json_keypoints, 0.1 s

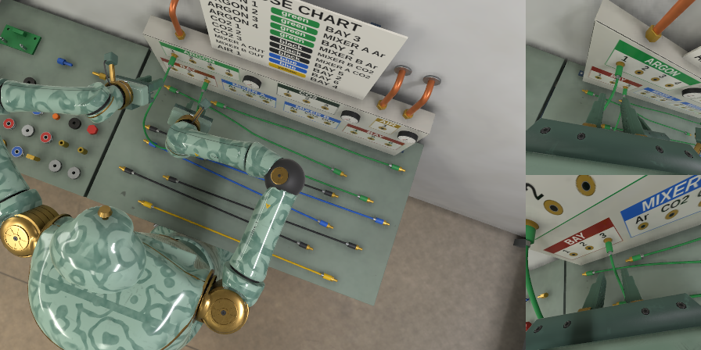R 547 50 946, 64 19 -74, 0 -97 -25, 28. L 546 157 1055, 65 -18 -74, 2 -97 25, 28. Base. Camera 253 -263 2072, 15 5 -99, 35 -94 0
{"right": {"points": [469.5, 26.7, 1034.9, 546.6, 72.9, 952.0, 546.8, 26.9, 940.1]}, "left": {"points": [467.6, 178.1, 1143.3, 546.1, 133.8, 1060.7, 545.4, 179.9, 1048.9]}, "base": [0.0, 0.0, 0.000]}

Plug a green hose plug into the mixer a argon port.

{"right": {"points": [434.4, 28.2, 1054.1, 515.1, 62.3, 968.7, 510.7, 15.9, 959.2]}, "left": {"points": [433.0, 176.0, 1135.9, 514.0, 143.2, 1050.4, 509.1, 189.6, 1041.1]}, "base": [0.2, 0.0, 0.000]}
